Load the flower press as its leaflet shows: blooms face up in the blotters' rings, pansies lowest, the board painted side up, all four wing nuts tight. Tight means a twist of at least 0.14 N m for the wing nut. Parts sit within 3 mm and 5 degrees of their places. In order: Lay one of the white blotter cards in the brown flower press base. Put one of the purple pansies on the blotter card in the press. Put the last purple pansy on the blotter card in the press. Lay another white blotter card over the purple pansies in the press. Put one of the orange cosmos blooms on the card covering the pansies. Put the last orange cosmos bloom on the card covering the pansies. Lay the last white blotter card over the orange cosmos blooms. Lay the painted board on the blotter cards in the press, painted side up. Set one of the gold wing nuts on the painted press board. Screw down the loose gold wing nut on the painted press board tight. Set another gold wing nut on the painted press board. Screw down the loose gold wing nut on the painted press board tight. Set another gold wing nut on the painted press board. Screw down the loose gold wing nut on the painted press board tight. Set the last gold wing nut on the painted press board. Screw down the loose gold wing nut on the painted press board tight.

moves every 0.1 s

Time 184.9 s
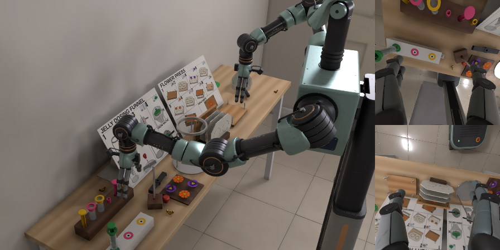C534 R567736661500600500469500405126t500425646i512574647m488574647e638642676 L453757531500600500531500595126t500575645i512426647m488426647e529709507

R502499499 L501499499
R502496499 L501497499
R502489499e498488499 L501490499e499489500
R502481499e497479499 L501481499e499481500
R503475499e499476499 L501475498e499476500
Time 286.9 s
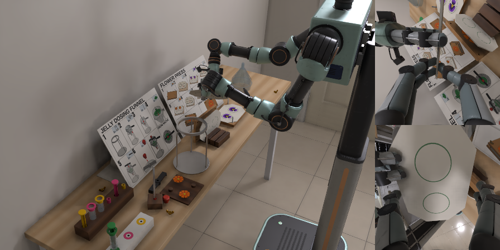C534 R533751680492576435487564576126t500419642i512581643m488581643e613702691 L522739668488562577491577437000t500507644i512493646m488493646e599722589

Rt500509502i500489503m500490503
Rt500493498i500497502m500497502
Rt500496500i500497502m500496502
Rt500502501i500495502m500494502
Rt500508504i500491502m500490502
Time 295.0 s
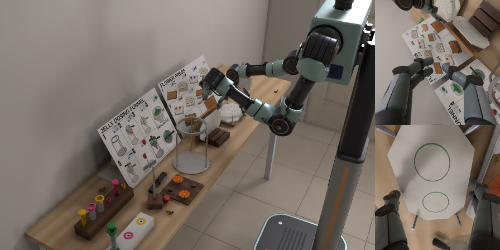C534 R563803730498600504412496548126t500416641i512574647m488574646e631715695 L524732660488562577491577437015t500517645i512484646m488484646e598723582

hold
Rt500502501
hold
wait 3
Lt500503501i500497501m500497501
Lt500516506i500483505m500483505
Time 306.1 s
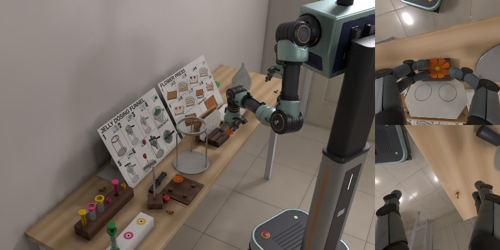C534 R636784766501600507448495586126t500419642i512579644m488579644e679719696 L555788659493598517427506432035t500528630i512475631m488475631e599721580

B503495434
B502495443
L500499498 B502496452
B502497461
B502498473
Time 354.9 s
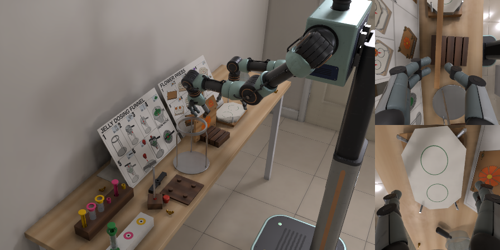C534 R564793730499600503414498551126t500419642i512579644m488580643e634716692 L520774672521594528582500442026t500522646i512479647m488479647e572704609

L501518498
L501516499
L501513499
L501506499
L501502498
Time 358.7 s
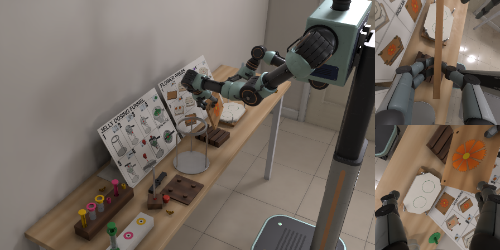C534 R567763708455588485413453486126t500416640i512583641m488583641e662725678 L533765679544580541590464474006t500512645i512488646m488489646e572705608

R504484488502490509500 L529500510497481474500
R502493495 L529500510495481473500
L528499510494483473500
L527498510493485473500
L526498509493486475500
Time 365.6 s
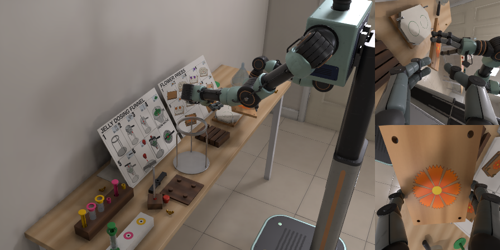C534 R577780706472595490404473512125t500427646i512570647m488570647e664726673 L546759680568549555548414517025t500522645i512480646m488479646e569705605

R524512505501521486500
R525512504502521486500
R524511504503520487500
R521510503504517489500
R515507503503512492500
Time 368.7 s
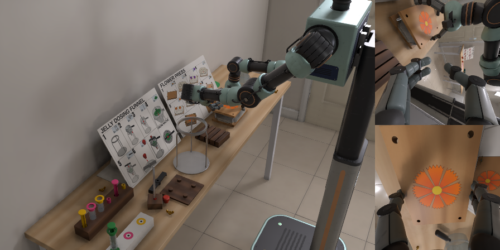C534 R564793728497600501413497550125t500428646i512570647m488570647e634716691 L546759680568549555548414517025t500522645i512480646m488479646e569705605

hold
hold
hold
R501497499
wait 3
R500500499
R500501499
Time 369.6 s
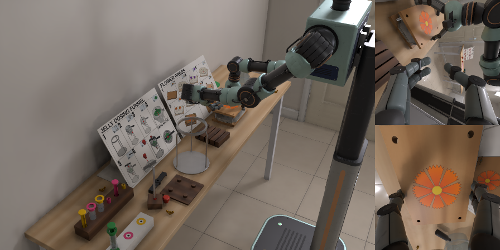C534 R563793728497600501413497550125t500428646i512570647m488570647e634716691 L546759680568549555548414517025t500522645i512480646m488479646e569705605

R500502499
R501503499500499500500
R501503499
R501502499
hold
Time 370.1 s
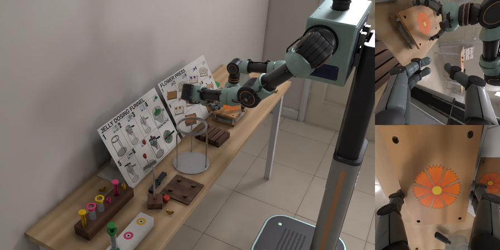C534 R563795728497600501413497549125t500428646i512570647m488570647e634716691 L546759680568549555548414517025t500522645i512480646m488479646e569705605

hold
hold
R501501499
R501504499
R501506499
R501506500
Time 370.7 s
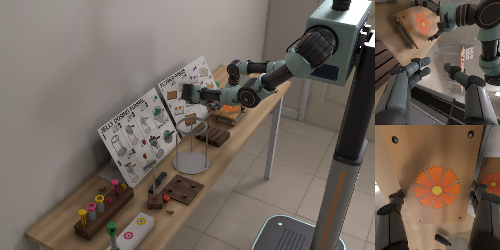C534 R563797728497600501413497549125t500428646i512570647m488570647e633715691 L546759680568549555548414517025t500522645i512480646m488479646e569705605

R501505499
R501504499t500515504i500489503m500488503
Rt500505502i500496501m500496501
Rt500499500i500501500m500501500
Rt500498500i500502500m500502500
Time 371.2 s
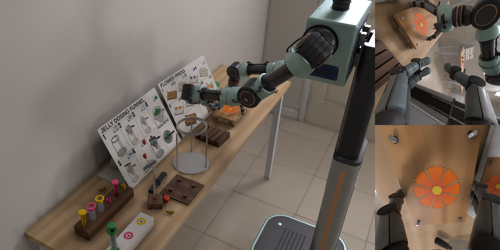C534 R563800728497600501413497549126t500427645i512571647m488571647e632715692 L546759680568549555548414517025t500522645i512480646m488479646e569705605

Rt500497500i500503500m500503500
Rt500497499i500504499m500504499
Rt500495497i500506497m500506497
hold
hold
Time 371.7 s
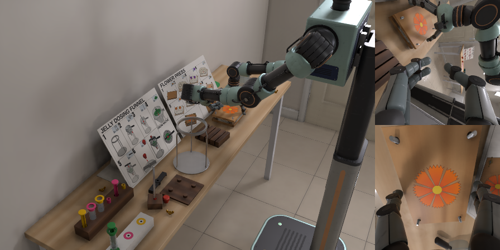C534 R563799728497600501413497549126t500421643i512578645m488578644e632715692 L546759680568549555548414517025t500522645i512480646m488479646e569705605

hold
hold
hold
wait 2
R501491500 L501490490504501503500
R502483500 L501482480508502507500
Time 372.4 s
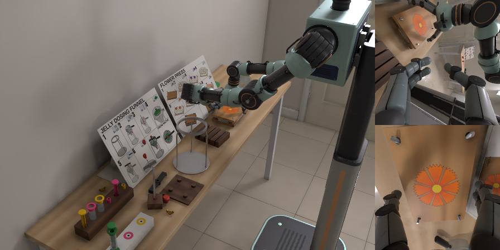C534 R563797728497600501413497549126t500419642i512579644m488579644e633715692 L546756678567549556551415514025t500522645i512480646m488479646e570707603

R508479500500504500500 L502477473510502510500
R520478500500511500500 L503473470510501512500
R529477503501516500500 L504470467510501513500
R541478506501521499500 L506466463511501514500
R550480508500526498500 L506463461511501515500
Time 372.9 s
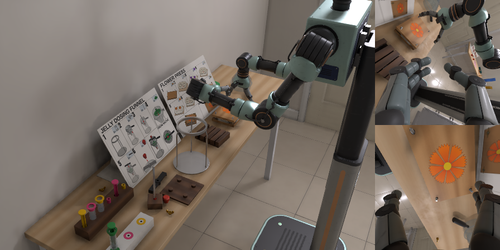C534 R578786730498600503429497570126t500419642i512579644m488579644e646721689 L547741661555553565570428498025t500522645i512480646m488479646e583719587

R556484508499527498500 L507461459510501516500
R558487508500527498500 L507461459510501517500
R560488508500526498500 L508460459509502518500
R560489508501525498500 L509460459508502518500
R560490508501523498500 L509463463506502517500
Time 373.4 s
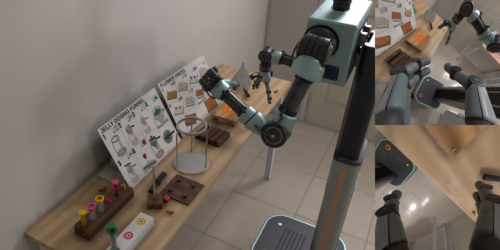C534 R608780734502600503470497595126t500419642i512579644m488579644e675723695 L550721640539558572589456488025t500522645i512480646m488479646e587721559

R559490507502521497500 L508468469505502514500
R558490507502519497500 L505479481503502508500
R560489508503518496500
R560489508503515496500
R559489507503513495500
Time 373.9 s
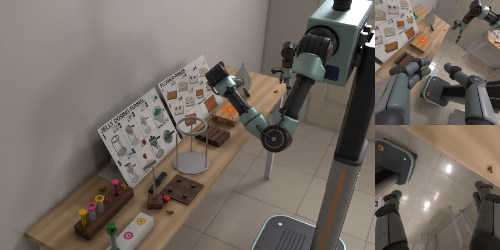C534 R640774738510599507500493600126t500419642i512579644m488579644e707707710 L552714634534559573593466485025t500522645i512480646m488479646e583715541

R553489505502511495500
R546490503502508495500 L501499498
R530493501501504496500
hold
hold
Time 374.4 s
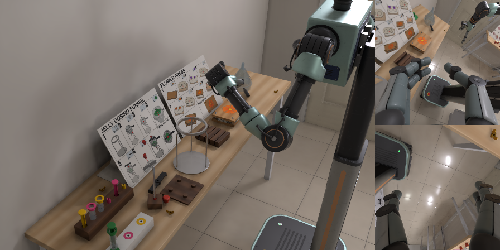C534 R656771740517598508509490599126t500419642i512579644m488579644e718682726 L552714634534559573593465485025t500522645i512480646m488479646e583715541

hold
L501499499500500501500
hold
hold
R501500500
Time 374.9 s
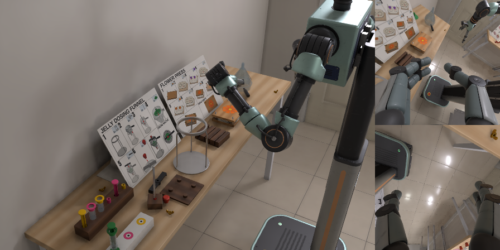C534 R656771740517598508509491599126t500419642i512579644m488579644e718683726 L552714634534559573593466485025t500522645i512480646m488479646e583715541

hold
hold
R501499499
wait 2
Rt500501501i500499501m500499501
Rt500503502i500497502m500497502
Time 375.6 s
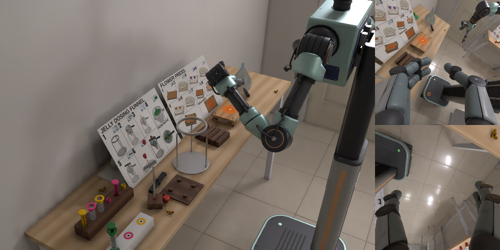C534 R656771740517598508509491599126t500419642i512579644m488579644e718683726 L552714634534559573593466485025t500522645i512480646m488479646e583715541

Rt500505503i500496503m500495503
Ri500496502
hold
hold
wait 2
Rt500501500 B501500500
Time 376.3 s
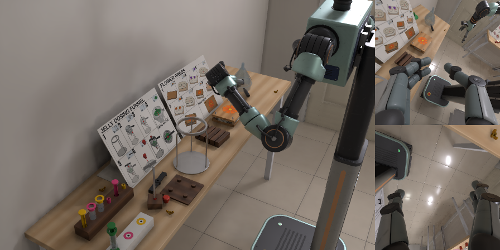C534 R656771740517598508509491599126t500424645i512574647m488574647e718683726 L552714634534559573593466485025t500522645i512480646m488479646e583715541

B508502500
B518505500
B528509499
B538512499
B547514499
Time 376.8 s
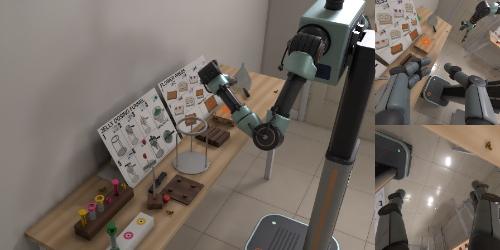C534 R648771742516598508510490599126t500425645i512574647m488574647e708683728 L545714636533559573593467484025t500522645i512480646m488479646e572715543

B554516499
B558518499
B564519499
B565519499
B567520499
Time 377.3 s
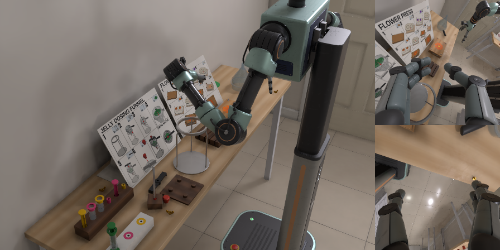C534 R617771749517598508510490599126t500425645i512574647m488574647e676683735 L513714643534559573593466484025t500522645i512480646m488479646e540715551

B566520499
B562519499
B558518499
B549515499
B543513499
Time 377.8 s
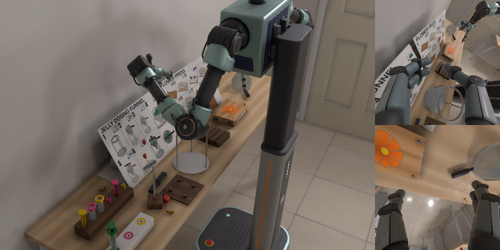C534 R580771757517598508510490599126t500425645i512574647m488574647e644682742 L475715651535559573593466484025t500522645i512480646m488479646e507714558

B534510499
B524507499
B513504500
hold
hold
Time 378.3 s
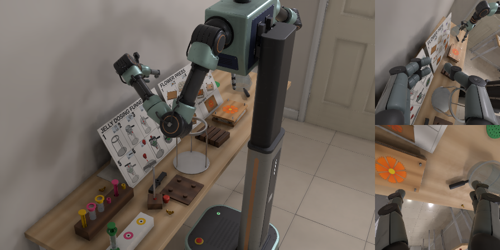C534 R570771759517598508510491599126t500425645i512574647m488574647e633682745 L464715654535559573593466484025t500522645i512480646m488479646e496714560

hold
hold
hold
hold
hold
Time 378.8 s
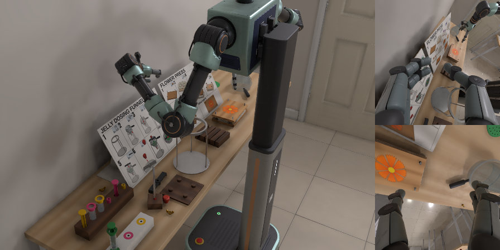C534 R571771759517598508510491599126t500425645i512574647m488574647e633683744 L466714654534559573593466484025t500522645i512480646m488479646e496715561

hold
hold
R514508508500503502500t500504500i500496500m500496500
R527518518500506503500t500512500i500488500m500488500
R538525526500512504500t500512500i500488500m500488500
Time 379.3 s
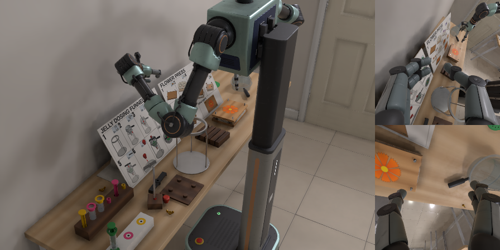C534 R576775763515599507515491598122t500430646i512569647m488569647e634676748 L465714654535559573593466484025t500522645i512480646m488479646e496715561

R543528528500518506500t500511500i500489500m500489500
R546526528500524508500t500507500i500489500m500489500
R546523526500529508500t500505500i500489500m500489500
R543518523501533508500t500505500i500489500m500489500
R539515520502535508500t500506500i500489499m500489499
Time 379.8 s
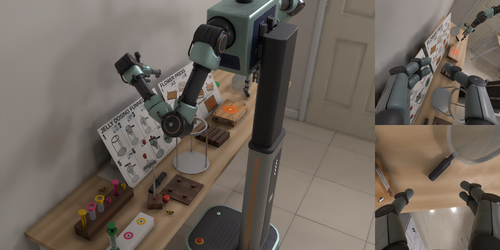C534 R597788776506600502553495585093t500442646i512553647m488553647e633663754 L465714654535559573593466484025t500522645i512480646m488479646e496715561

R536511517502536507500t500507500i500489494m500489494
R533509514501537506500t500508500i500488489m500488489
R531507512501537506500t500509498i500487485m500487485
R529506511502537506500t500509495i500489489m500489489
R529506510502537506500t500509491i500490494m500490494
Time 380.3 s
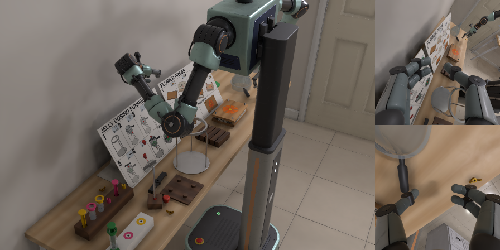C534 R616794785495600505596504526058t500456644i512531632m488531632e637665750 L465714654535559573593466484025t500522645i512480646m488479646e496715561

R527505509501537506500t500510488i500490498m500490498
R525504507500536506500t500511489i500488500m500488500
R525503507500537507500t500510493i500495500m500495500
R525503506500537507500t500507497i500495500m500495500
R524503506500536507500t500506499
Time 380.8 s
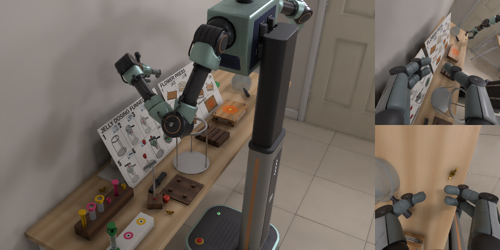C534 R629796790488599511590515460031t500471630i512519631m488520631e641670744 L465714654535559573593466484025t500522645i512480646m488479646e496715561

R521502504500532507500t500505500
R517501503500527506500t500508500
R510500502500515503500
R504500500500506501500t500505500
Rt500501499i500498500m500498500
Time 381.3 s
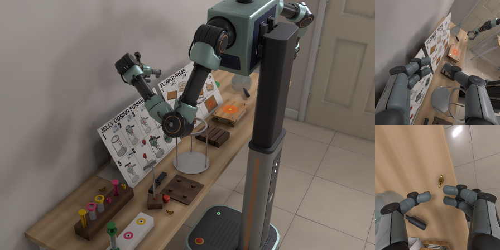C534 R636798792485598516567522429020t500480630i512517630m488517630e642673740 L466714654534559573593466484025t500522645i512480646m488479646e496715561

Rt500502500i500499500m500499500
R499499499500499500500t500501499i500498500m500498500
Rt500501500i500501500m500501500
Rm500501500
hold
hold
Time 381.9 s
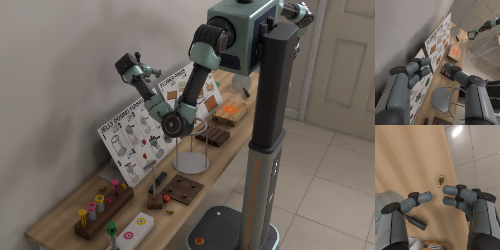C534 R636798792485598516567521429018t500482629i512517631m488517631e642673740 L465714654534559573593466484025t500522645i512480646m488479646e496715561

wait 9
R499498499
hold
R500499499
hold
R501500499500501500500
